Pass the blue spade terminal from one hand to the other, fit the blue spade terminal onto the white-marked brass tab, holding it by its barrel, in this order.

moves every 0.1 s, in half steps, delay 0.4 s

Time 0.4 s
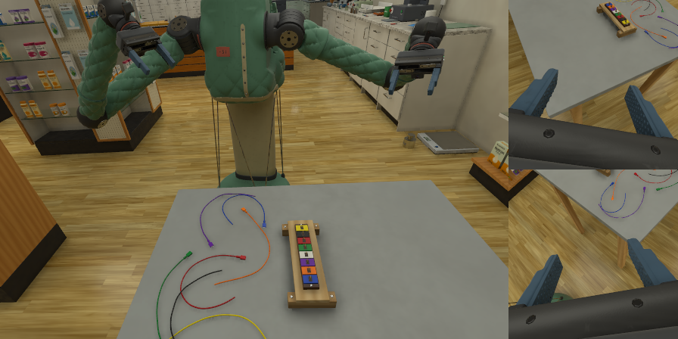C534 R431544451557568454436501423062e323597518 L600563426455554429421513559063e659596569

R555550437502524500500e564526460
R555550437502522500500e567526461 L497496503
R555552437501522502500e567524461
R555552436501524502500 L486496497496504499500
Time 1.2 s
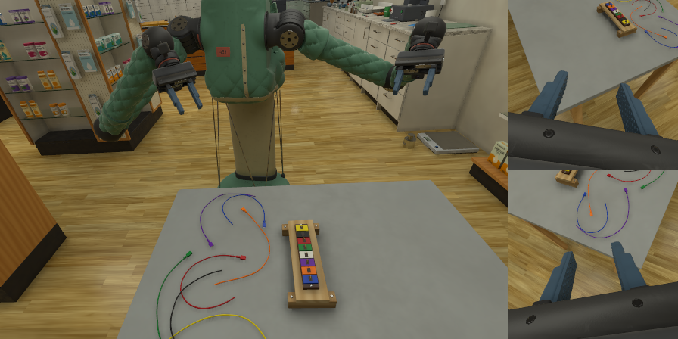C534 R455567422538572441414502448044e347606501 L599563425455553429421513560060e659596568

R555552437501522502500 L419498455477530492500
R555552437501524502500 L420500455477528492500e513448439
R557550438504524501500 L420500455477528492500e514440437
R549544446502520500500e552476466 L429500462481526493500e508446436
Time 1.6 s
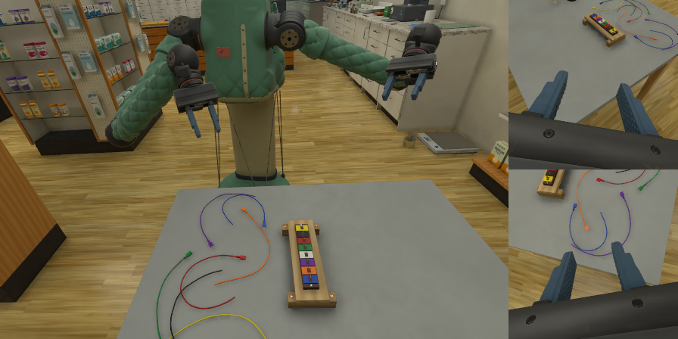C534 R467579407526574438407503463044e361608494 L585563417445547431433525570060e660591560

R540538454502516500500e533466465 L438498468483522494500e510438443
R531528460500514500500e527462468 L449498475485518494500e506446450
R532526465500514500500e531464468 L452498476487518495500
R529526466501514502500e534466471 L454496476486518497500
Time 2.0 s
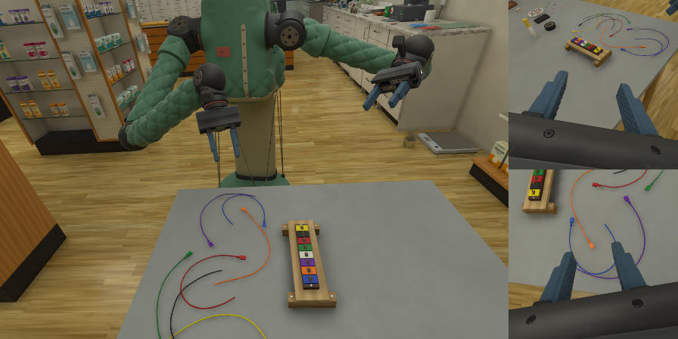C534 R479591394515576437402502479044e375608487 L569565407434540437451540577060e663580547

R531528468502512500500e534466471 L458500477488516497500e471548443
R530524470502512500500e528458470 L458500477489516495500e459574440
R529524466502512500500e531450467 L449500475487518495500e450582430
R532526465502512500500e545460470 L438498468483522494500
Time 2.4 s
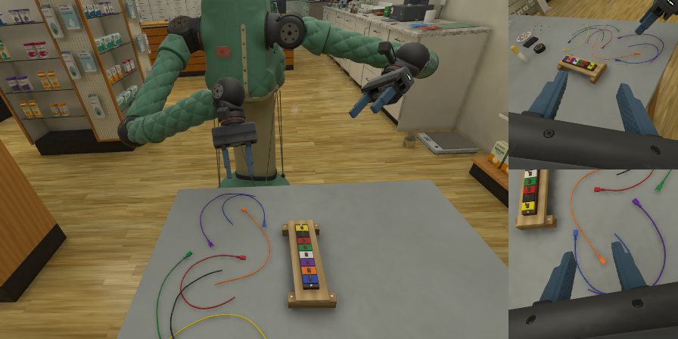C534 R486598385507577436401501490044e380600480 L558565401427537443463549579060e663572538

R531528467502512500500e546462472 L432500467481524493500
R526524471500510500500e543466476 L434500467483524494500
R515512481500508500500e534480486 L447500472485518494500
L461496482489514495500
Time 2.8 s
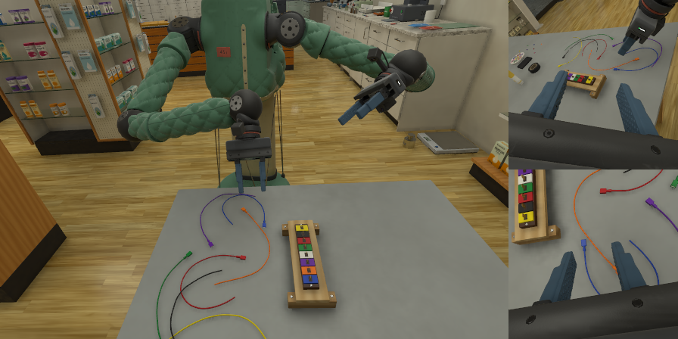C534 R493604377501578437400500499044e386591474 L548566395421534450476558578060e653586525

L475496492492510498500
R499494504 L486496497
hold
hold
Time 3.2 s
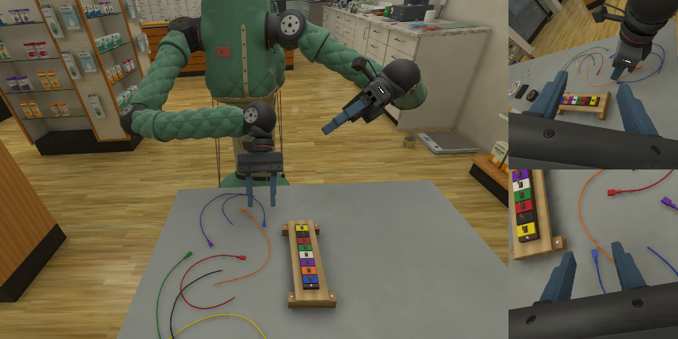C534 R497609372497578438400500505044e391586471 L536567388415533458490567573060e642595512

hold
L499496504
hold
R499494504 L499494506
L499492506
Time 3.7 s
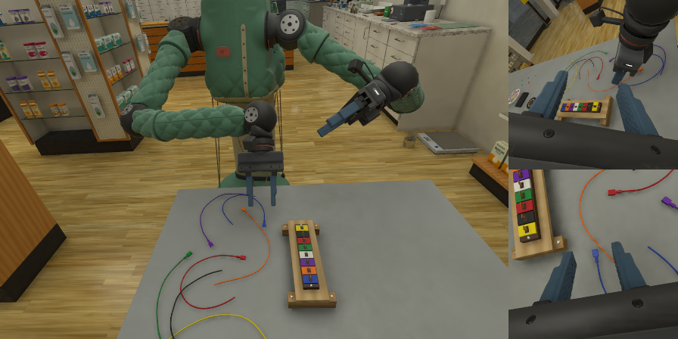C534 R497609372497578438400500505044e391586471 L534567387414532459491568572060e641597510

R497494503
hold
hold
hold
R500512500500500500471
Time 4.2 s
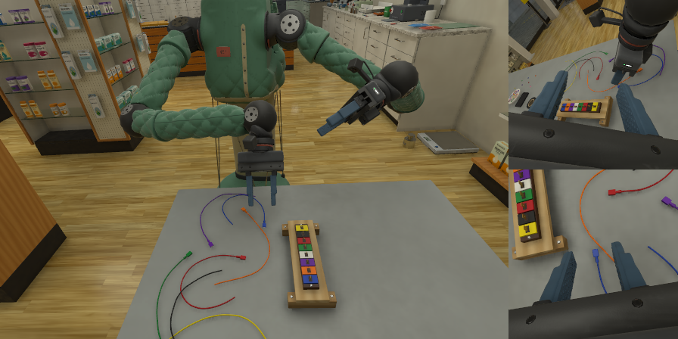C534 R497608372497578438400500505044e391586471 L534566388414532459491568572060e641597510

R502530499
R502540499500498500500
R501542496e508504500
R499534496e505490495
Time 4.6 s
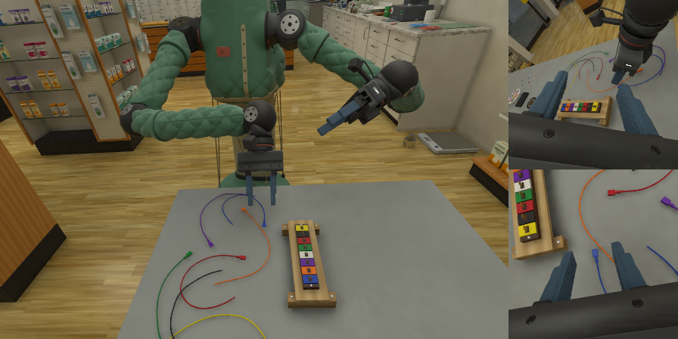C534 R497609372497578438400500505044e391586471 L534566388414532459491568572060e641597510

R499520498e506486493
R500508502e509494496 L499496504
Re511498497
hold
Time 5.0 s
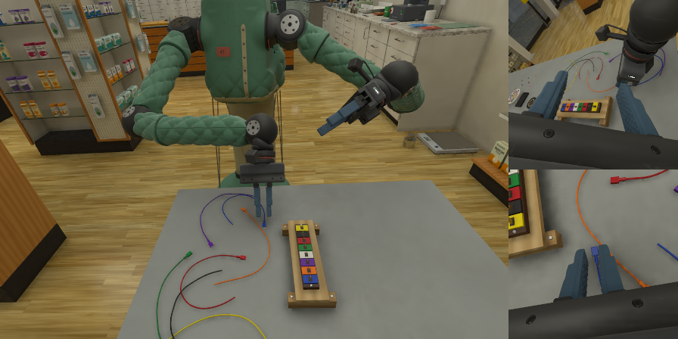C534 R497618371497578438400500504015e391587471 L534566388414532459491568572060e641597510

hold
R499502498
R499508496498498500500
R500508492
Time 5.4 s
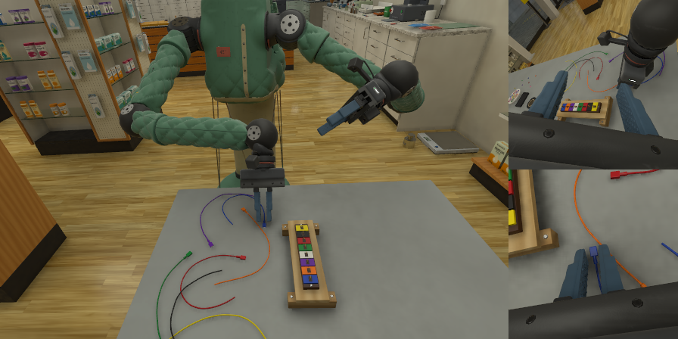C534 R497620371497578438400500504015e390585471 L534566388414532459491568572060e641597510

R497502487500500500500
R498500483
R498502483
hold
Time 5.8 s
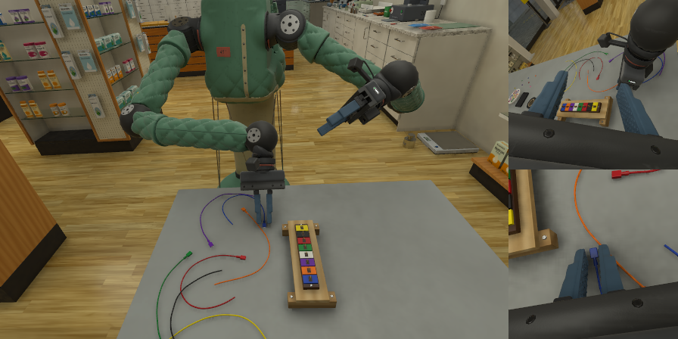C534 R497621370498578437400500503015e391586471 L534566388414532459491568572060e641597510

R497500495498500500485
R497500497
hold
R498500500500500500500
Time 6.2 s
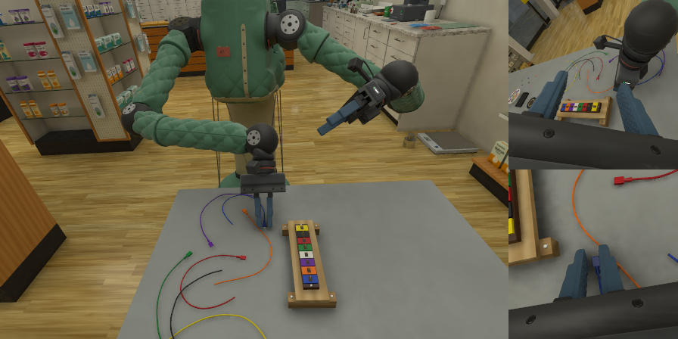C534 R497621367498578438400500504015e392585470 L534566388414532459491568572060e641597510

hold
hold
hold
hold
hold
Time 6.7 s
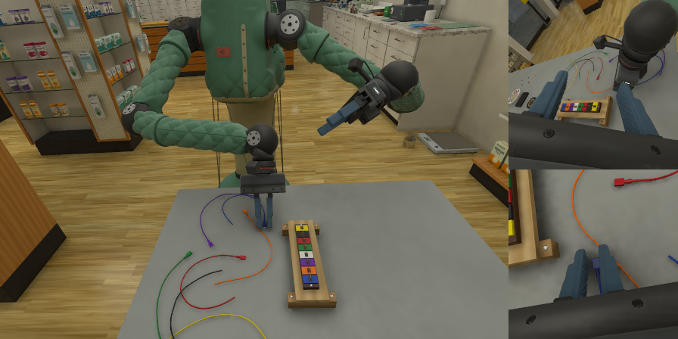C534 R497621367498578438400500504014e392585470 L534566388414532459491568572060e641597510

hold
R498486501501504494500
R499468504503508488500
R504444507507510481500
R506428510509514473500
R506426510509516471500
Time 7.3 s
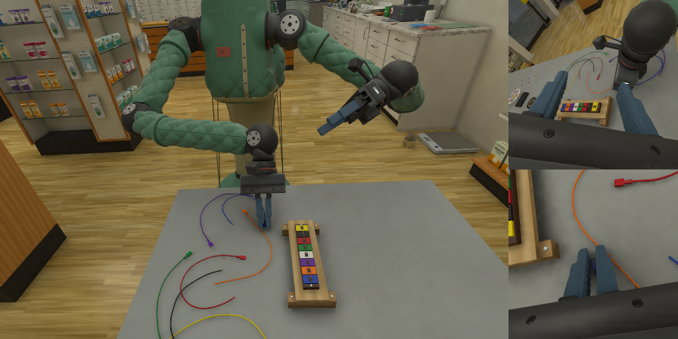C534 R497621366498578438400502505008e392585470 L534566388414532459491568572060e641597510

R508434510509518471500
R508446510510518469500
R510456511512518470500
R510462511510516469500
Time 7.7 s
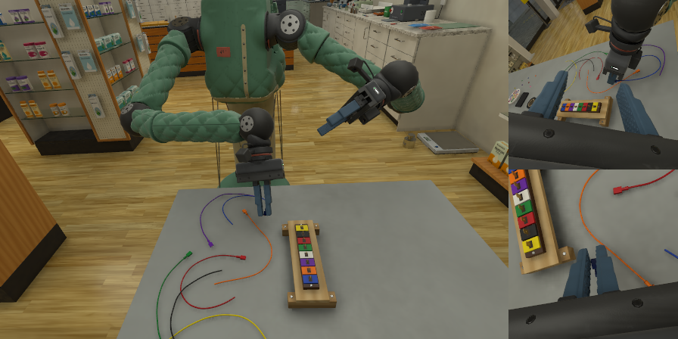C534 R498608368507581442403519515009e392584470 L534566388414532459491568572060e641597510

R511466513510516469500
R509470513510516469500
R511470513509518471500
R512470511509518471500
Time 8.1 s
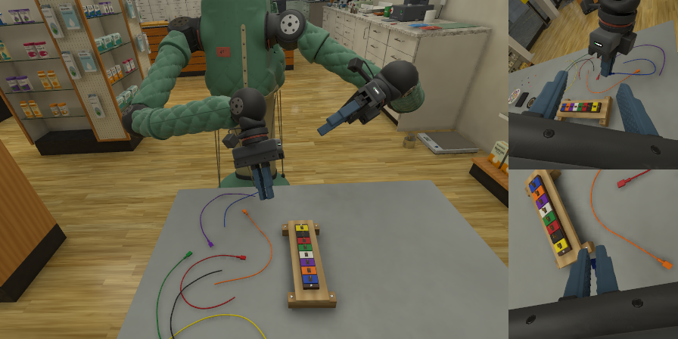C534 R501598369518583447412538529008e393587471 L534566388414532459491568572060e641597510

R512470511509516471500
R511466513510516469500
R511468513510518469500
R510468511510518469500
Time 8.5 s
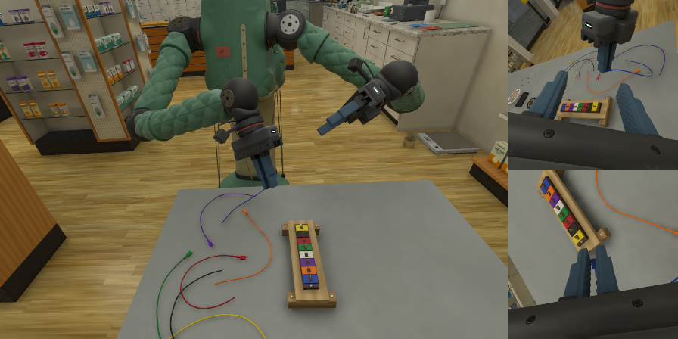C534 R503593372529581449427553543008e394592473 L534566388414532459491568572060e641597510

R510468511510516469500
R510468511510516469500
R510466511509518471500 L496498501
R512468511509516471500 L487502495
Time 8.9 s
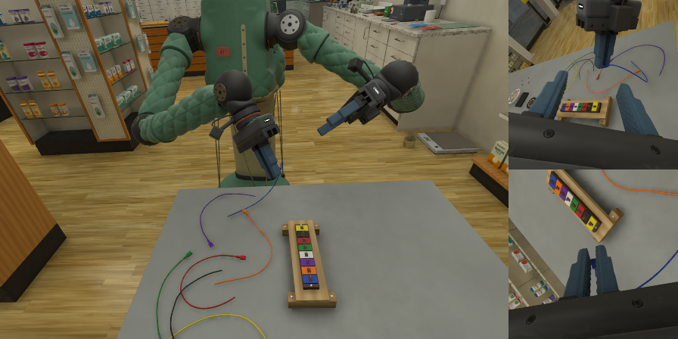C534 R506586374541577451447564556008e397598475 L534566388414532459491568572060e641597510

R512468511509516471500 L476510488
R506472510509514473500 L464516479
R504474507508512477500 L455520474
R504480507506510483500 L450514479
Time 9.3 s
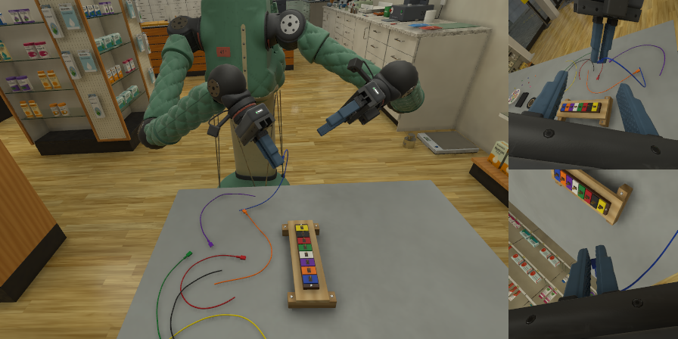C534 R509580376551570450470569566008e400604478 L533567387414532459491568572060e640597510

R504484507503508488500 L454506486
L467500494
L478498499
R500496502 L488498499
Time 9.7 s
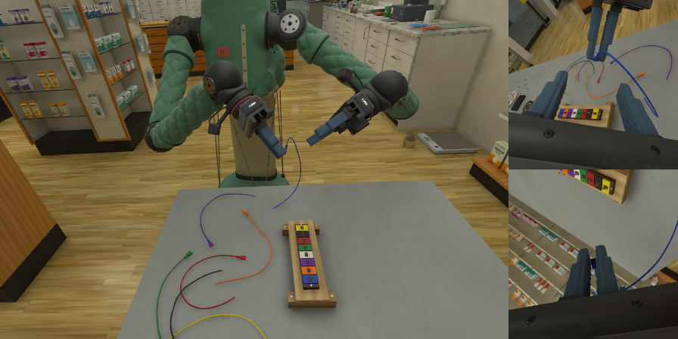C534 R510575377558564449488568572008e404608480 L525571382414532460491568573060e634601503

hold
hold
hold
hold
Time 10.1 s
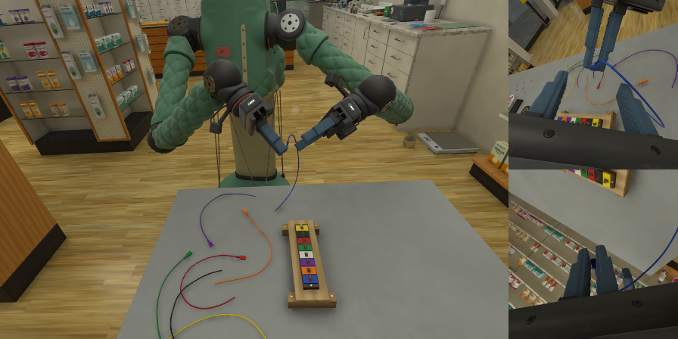C534 R511574377558563448491569572008e404609480 L519572381414532459491568572060e631602500

R497496503
hold
L497496503500500500460
L489494503500502502460
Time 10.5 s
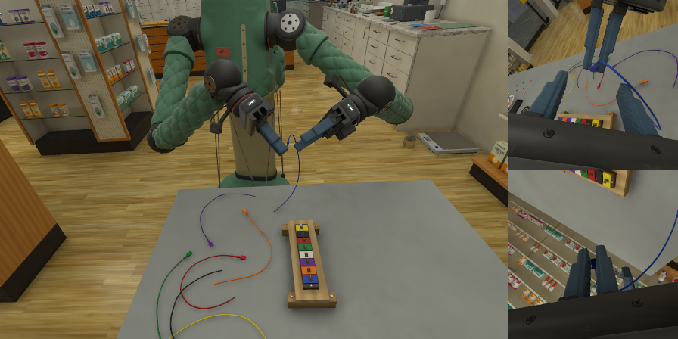C534 R511574377558563448491568572008e404609480 L519572381414532459491568572060e631602500

L477492502499504504460
L470490503499504504468
R498496501500500498500 L470488505499504504500
L476490504
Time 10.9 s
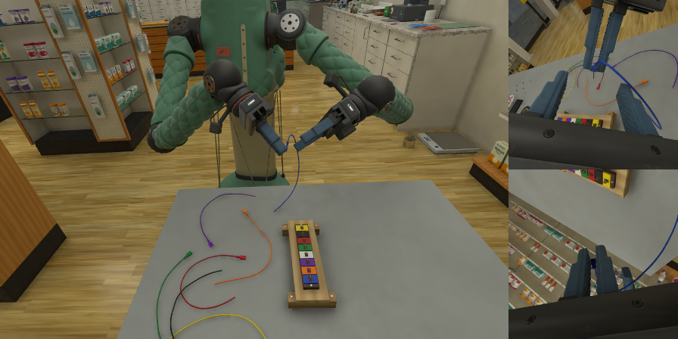C534 R511574377558563448491569572008e404609480 L519571381414531460491568572049e630603500

L480492505
L488494505
hold
R500496502
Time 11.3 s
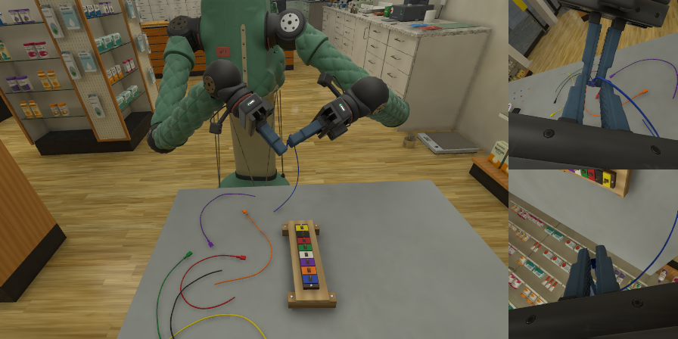C534 R511574377559562448491568573008e404609481 L513570381412529462491568572017e627605497

L498496501500500500482
hold
hold
hold
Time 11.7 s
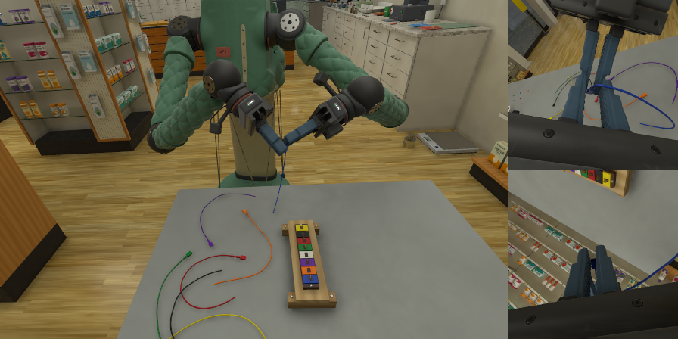C534 R511574377559562448491568572008e404609481 L512570382412529462491568572017e626605497

hold
hold
hold
hold
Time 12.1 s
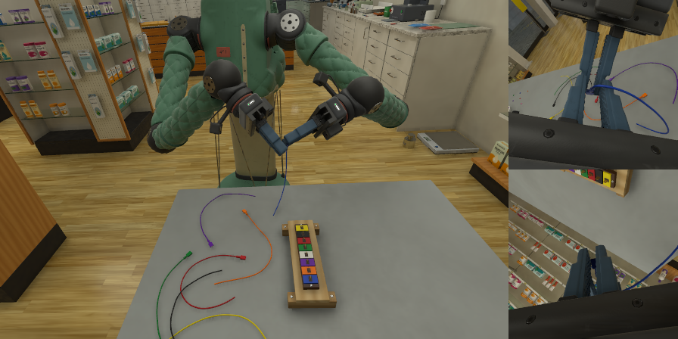C534 R511574377559562448491568572008e404609480 L512570381412529462491568572016e626605497

hold
hold
hold
R497496503500500500512
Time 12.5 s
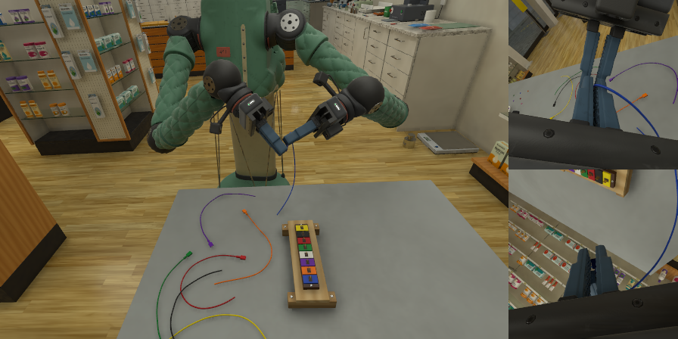C534 R511574377559562448491568572008e404609480 L512570381412529462491568572003e626605497

hold
hold
R500496502
hold
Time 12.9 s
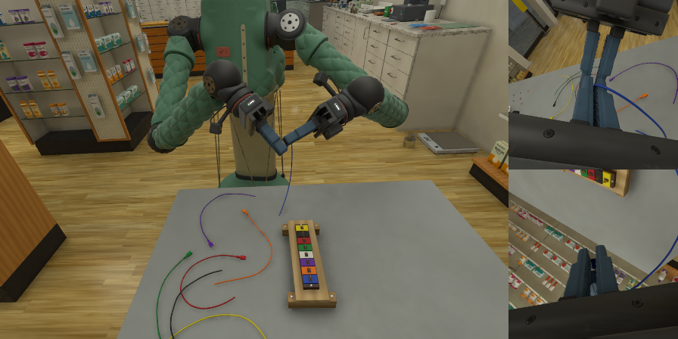C534 R511574377559562448491568573008e404609480 L512570381412529462491568572003e626605497

R488492505
R472486512502502499500
R466484512512508495500
R468486511523512489500
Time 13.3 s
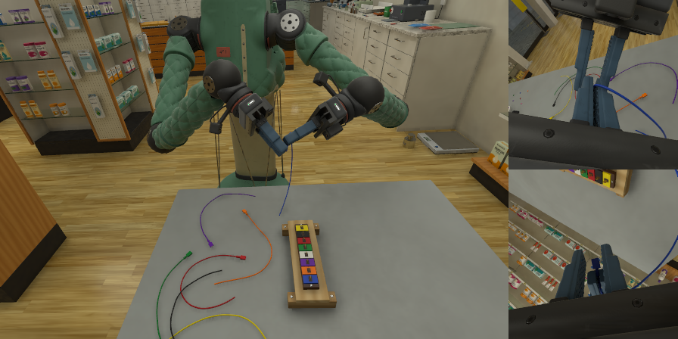C534 R511574377559562448491568573020e404609480 L512570381412529462491568572003e626605497

R479500501528516486500 L500502492505500497500
R488518489530518487500 L502512476512500495500
R496530483530518487500 L502522457521500491500
R495532478531518485540 L504532443530500487500
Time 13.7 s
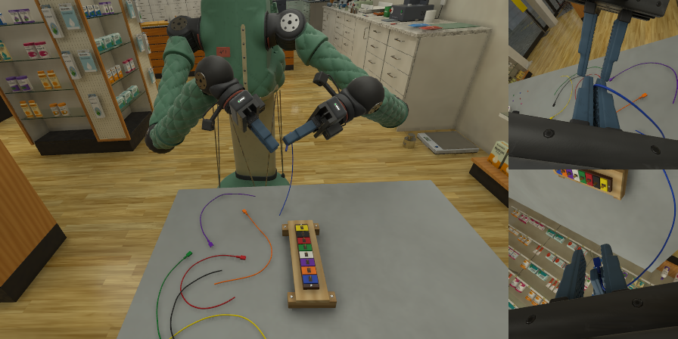C534 R505572379559564451498562579020e402609481 L512570381412529462491568572003e626605497

R495530480531518485540 L506534435534498486500
R495528480531518485540 L506536434535498484500
R497528481530518487540 L506534434535500484500
R497528481530518487540 L507534432535500484500
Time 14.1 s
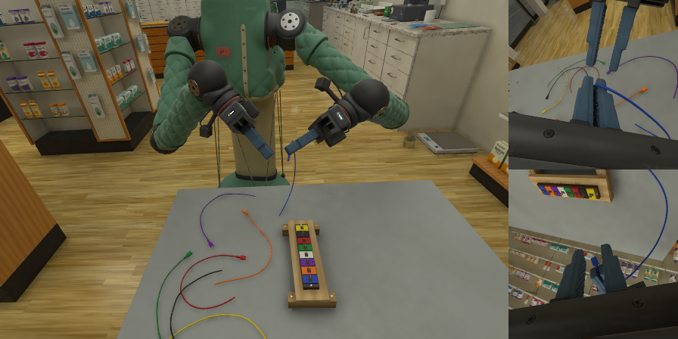C534 R503578375560568458515542590020e407611482 L512575372414539468495557582003e622601489

R496524483528516488533 L506536434533498484500
R496522484526514488500 L506536434535498484500
R499514489519512490500 L506534435535500484500
R498510493512508493500 L505532437533500484500
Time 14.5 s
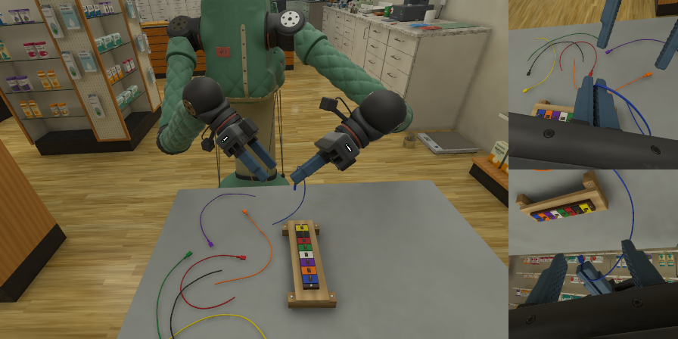C534 R503585370562570466530518593088e413612482 L514584357419556480501534594003e612594475

R497504497507504496500 L504536451526500486500
L503548470517498490500
L503546488507498496500
L500534498
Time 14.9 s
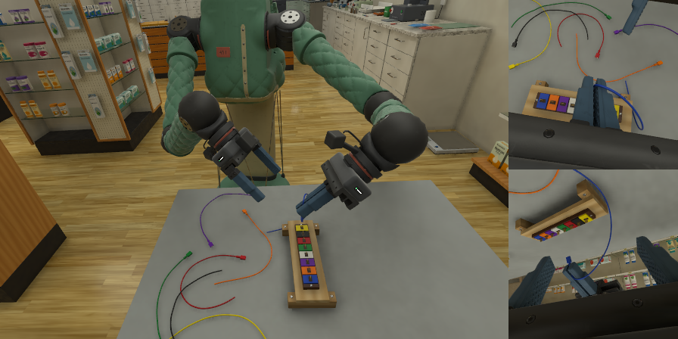C534 R502589367565570471539502592100e417612482 L515592343426568497503508600003e597584461

R499496504 L498520501
hold
hold
hold
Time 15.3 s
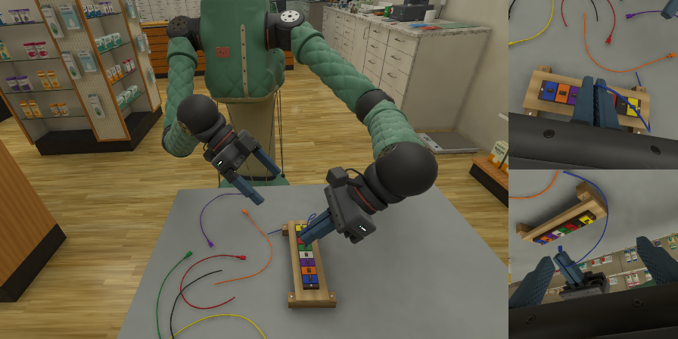C534 R502590367565570472540500592100e417612482 L516602338429571502503500600003e591583457

R500496502
L499496504
hold
R500496502
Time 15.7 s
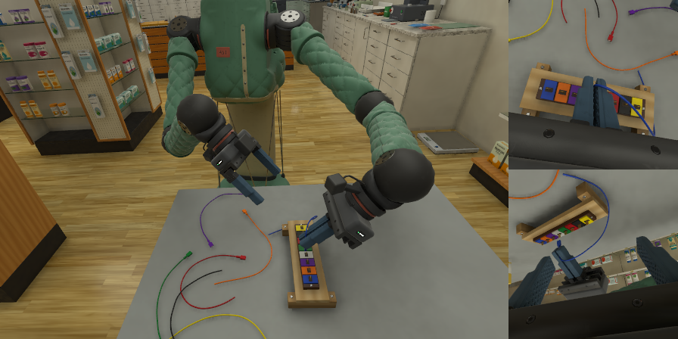C534 R502590367565570472540500592100e417612482 L515603338429571502503500600003e591584457

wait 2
L500496502
L501498502499500504500
L503500503500502506500
L503502503500502506500
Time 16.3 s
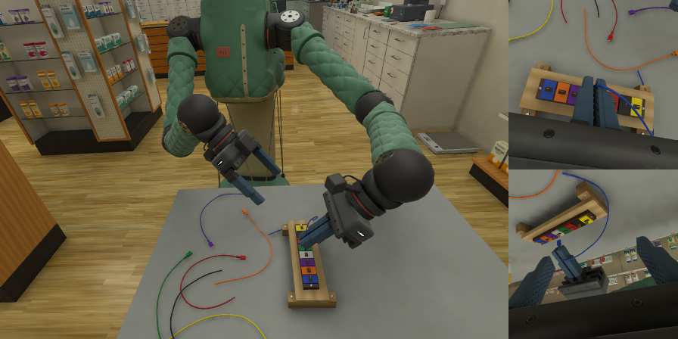C534 R502590367565570472540500592100e417612482 L516603338429571502503500600003e591584457

R500496502 L501500502500500506500
hold
hold
hold
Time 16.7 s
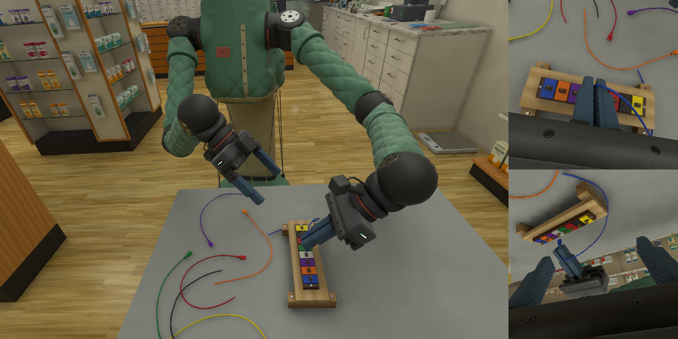C534 R502590367565570472540500592100e417612482 L516604338427568503504500600003e591585458

L497496503
hold
L498498501499500498500
L498498501497502495500
L497500503499502496500
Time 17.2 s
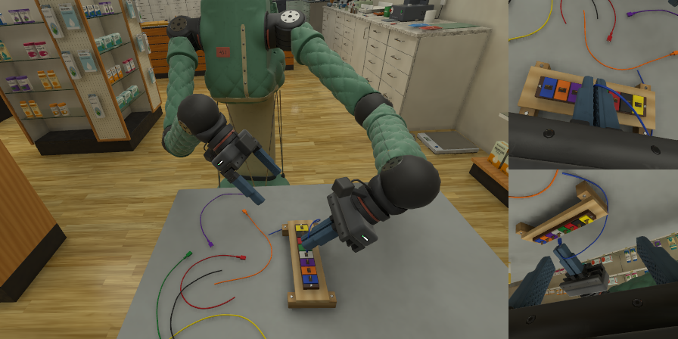C534 R502589367565570472540500592100e417612482 L517604338426567503503500600003e591585458

L497500503
L499502504500500498500
L500504502
hold
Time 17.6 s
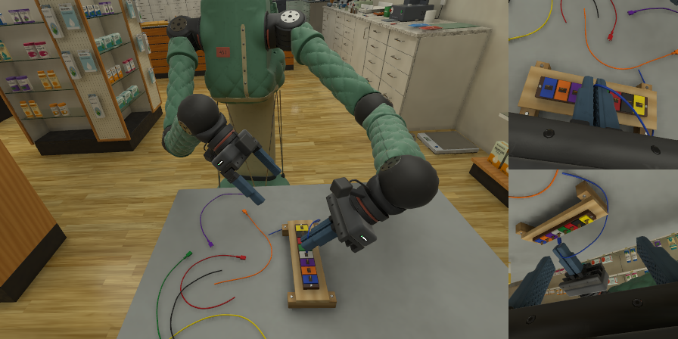C534 R502590366565570472540500592100e417612482 L516605338427569503504501600003e591585458

hold
hold
L500506502
L500510502
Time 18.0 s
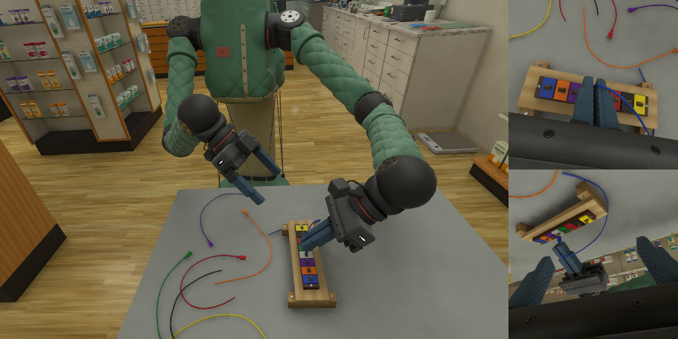C534 R502589367565570472540500592100e417612482 L516606338428569503505500600003e590585458

L500514502
L500518502
L500522502
L498526501
L498528501
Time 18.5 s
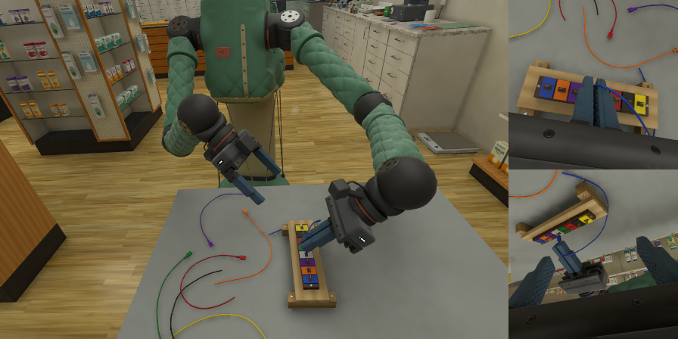C534 R502589367565570472540500592100e417612481 L516606338427569503505500600003e590585458

L498532501
L498536501
L497534503
L498532501
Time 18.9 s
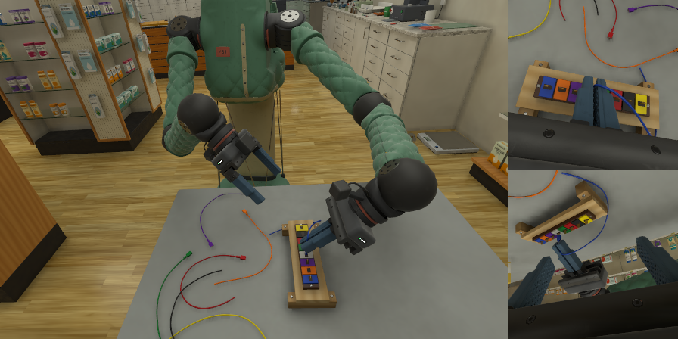C534 R502589367565570472540500592100e417611481 L516606338427568503505501600003e590586458

hold
hold
hold
hold
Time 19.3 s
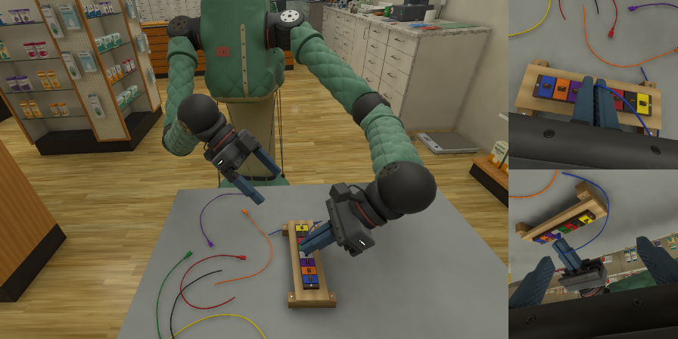C534 R502589367565570472540500592100e417611481 L516608338426568503505501600003e589586458

L498524501
L498516501
L498508501
L500500502
L500494502
L500488502
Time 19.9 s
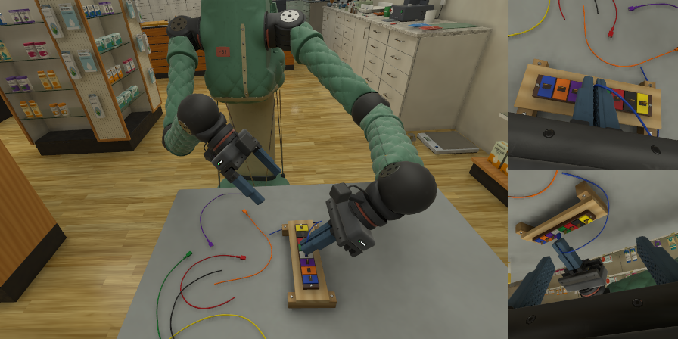C534 R502590367565570472540500592100e417611481 L516608338427568503505500600003e589586457

L500486502
hold
hold
L500490502498498501510
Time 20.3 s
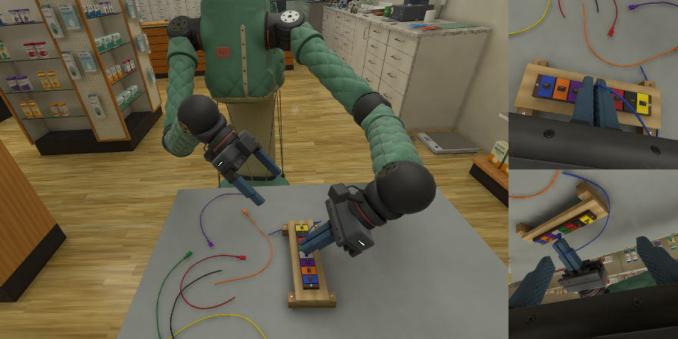C534 R502590366565570472540500592100e417612481 L516608338428569504505499600003e590585458

L500492502498500501519
L500496502498500500500
L501498502
L516494502e482502491
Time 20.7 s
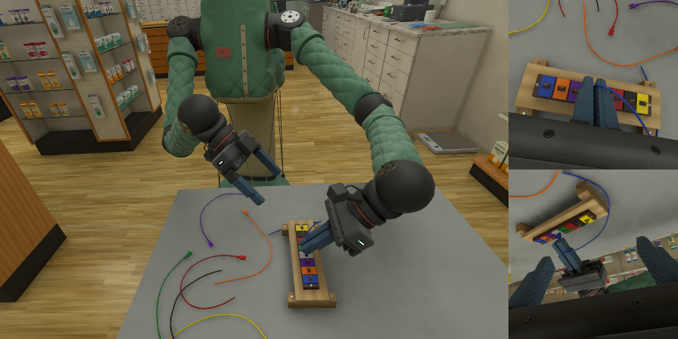C534 R502589366565570472540500592100e417612481 L516608338428570504505500600003e591585458

L531486501
L545472503
L555454501
L553448501
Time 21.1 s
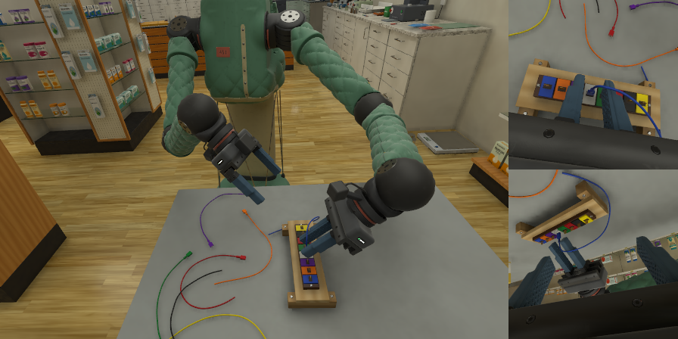C534 R502589367565570472540500592100e417612481 L517607338428570503504501600022e591585458

L543452502500500500538
L528460503
L520472503
L510486502
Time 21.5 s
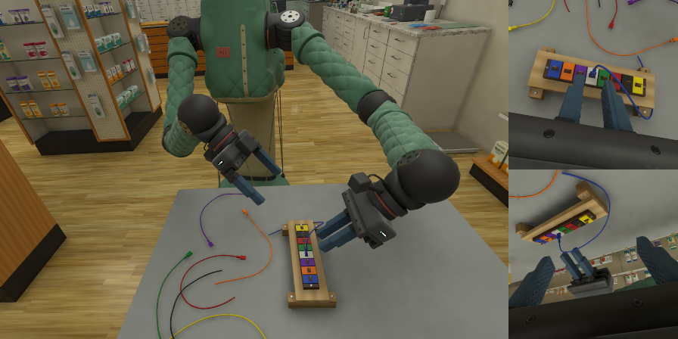C534 R502589367565570472540500592100e417612481 L527600337428569502504501600022e596581459

hold
hold
R497496503
hold
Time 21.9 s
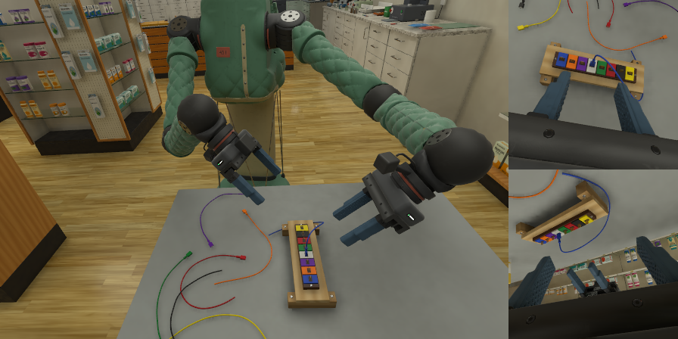C534 R502590367565570472540500592100e417612482 L533594337428569503504501600060e598579459

L499496504
hold
R500496502
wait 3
L498494501
hold
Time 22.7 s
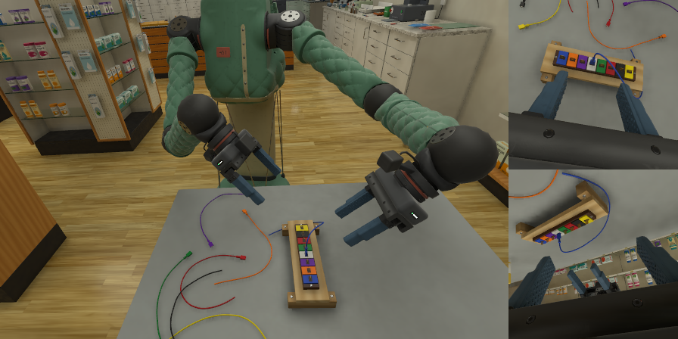C534 R502589367565570472540500592100e417612481 L534594337428569503504501600060e598579459

hold
hold
L500496502
hold
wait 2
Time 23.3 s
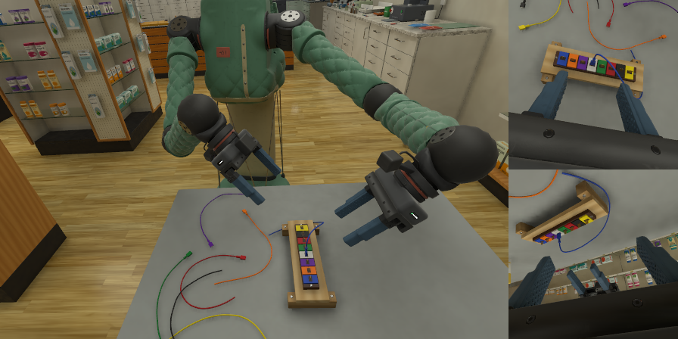C534 R502589367565570472540500592100e417612481 L534593337428569503504501600060e597578459

hold
hold
hold
hold
